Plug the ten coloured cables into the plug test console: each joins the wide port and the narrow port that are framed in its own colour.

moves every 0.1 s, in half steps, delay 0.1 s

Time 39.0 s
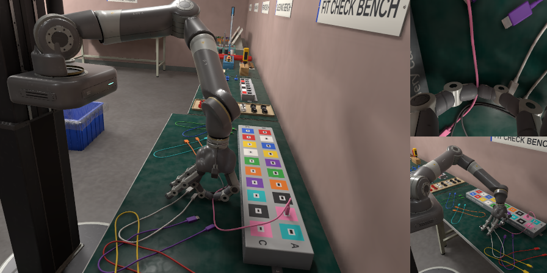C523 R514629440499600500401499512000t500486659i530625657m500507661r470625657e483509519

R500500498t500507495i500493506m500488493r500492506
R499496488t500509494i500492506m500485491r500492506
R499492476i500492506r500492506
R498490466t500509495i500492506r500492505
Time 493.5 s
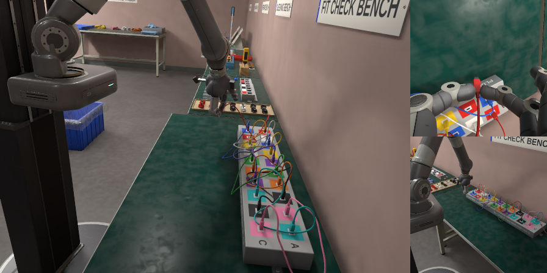C523 R523594545518593531534464587005t500483658i530594676m500512659r470603673e454452501

R551478477464482456500r500497501
R563492477464484460500
R569506474468488468500r500495502
R571516476481492481500r500495502
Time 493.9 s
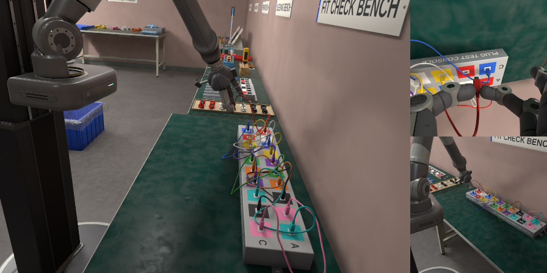C523 R535589540546588512511480597005t500483658i530594676m500512659r470600674e445450515

R563526477489496491500
R547532481
R528528495
R510516499
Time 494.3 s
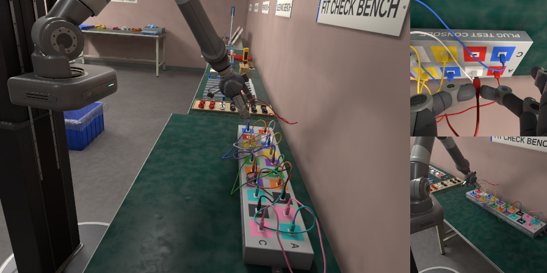C523 R549594535553584506506489599005t500483658i530594676m500512659r470596676e452458520

hold
hold
hold
hold
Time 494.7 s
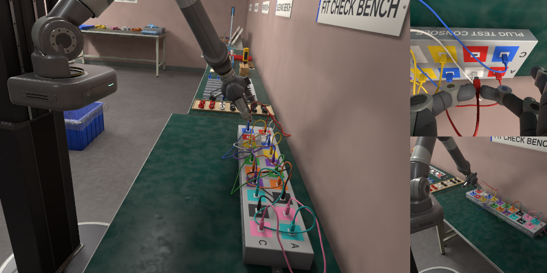C523 R550596535554584506506489599005t500483658i530594676m500512659r470596676e453459521

hold
hold
hold
hold
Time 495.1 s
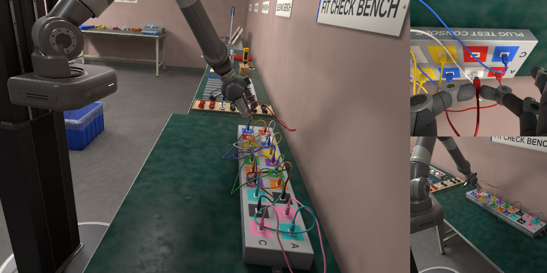C523 R550596535554584506506489599005t500483658i530594676m500512659r470596676e453459521

R502506500500500502500
R504514500500500506500
R506522502501500510500
R506526502499500510500
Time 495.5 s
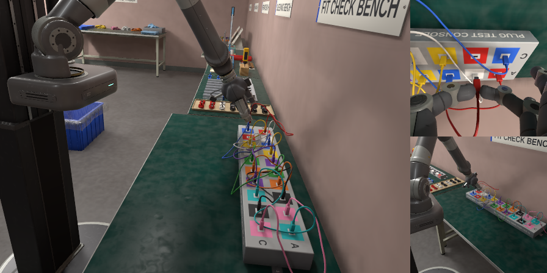C523 R550598535552585506506489599005t500483658i530594676m500512659r470596676e455460520

R502530500498500508500
R500530502500500504500
R500528500
R500524500
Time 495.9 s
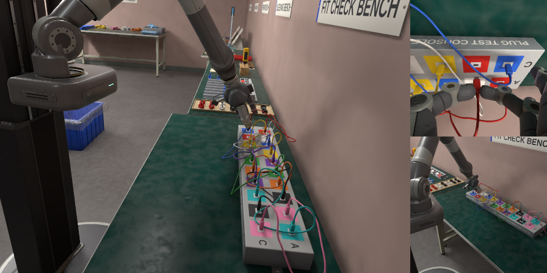C523 R551604535547588505507491599005t500483658i530594676m500512659r470596676e459465521

R500518500
R500512500
hold
hold
